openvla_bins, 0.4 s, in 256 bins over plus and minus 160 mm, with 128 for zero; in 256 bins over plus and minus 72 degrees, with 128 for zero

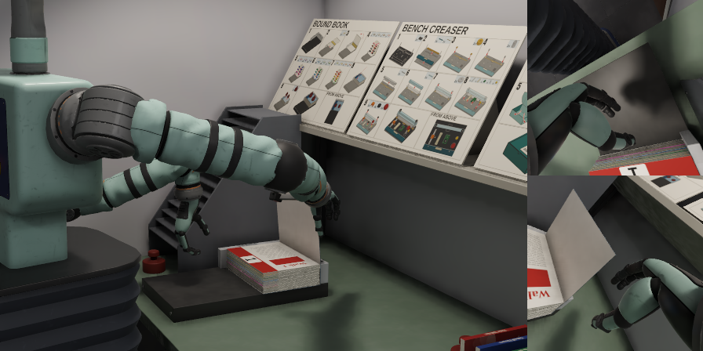R 142 110 1881, 15 86 49, 43 -50 75, 54, tips 13 5 105, 18 72 105, 3 73 105. L -150 154 1960, 47 65 60, 46 -76 46, 41, tips 13 -13 105, 18 -66 105, 3 -66 105. Base. Camera 1507, 0 -98 -20

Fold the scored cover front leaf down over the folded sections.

92 119 149 128 128 128 177 128 128 128 128 128 128 128 128 128 95 126 138 122 65 117 138 128 128 128 128 128 128 128 128 128 128 128 128
